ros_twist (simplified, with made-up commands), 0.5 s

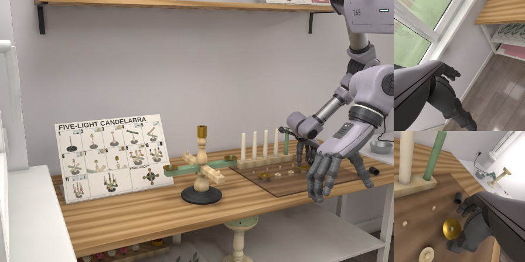R -4 -492 57, 0 0 -100, -81 -59 0, 66, tips 15 6 125, 24 87 126, 5 87 125, -11 40 66, -27 38 59. L 317 326 303, -15 17 -97, -99 4 16, 96, tips 15 12 123, 26 -105 124, 5 -106 125, -16 -106 122, -40 -102 103. Base. Camera 735 995 618, -17 -95 -26, -98 17 0

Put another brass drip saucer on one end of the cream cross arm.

right_twist: {linear: {x: 0.000, y: 0.001, z: -0.043}, angular: {x: 0.00, y: 0.00, z: 0.00}}
right_gripper: {position: 0.066}
right_thumb: {thumb_x: 0.000, thumb_y: 0.000, thumb_z: 0.000}
right_index: {index_x: 0.000, index_y: 0.000, index_z: 0.000}
right_middle: {middle_x: 0.000, middle_y: 0.000, middle_z: 0.000}
right_ring: {ring_x: 0.000, ring_y: 0.000, ring_z: 0.000}
right_little: {little_x: 0.000, little_y: 0.000, little_z: 0.000}
left_twist: {linear: {x: 0.000, y: 0.000, z: 0.000}, angular: {x: 0.00, y: 0.00, z: 0.00}}
left_gripper: {position: 0.096}
left_thumb: {thumb_x: 0.000, thumb_y: 0.000, thumb_z: 0.000}
left_index: {index_x: 0.000, index_y: 0.000, index_z: 0.000}
left_middle: {middle_x: 0.000, middle_y: 0.000, middle_z: 0.000}
left_ring: {ring_x: 0.000, ring_y: 0.000, ring_z: 0.000}
left_little: {little_x: 0.000, little_y: 0.000, little_z: 0.000}
cmd_vel: {linear: {x: 0.000, y: 0.000}, angular: {z: 0.000}}
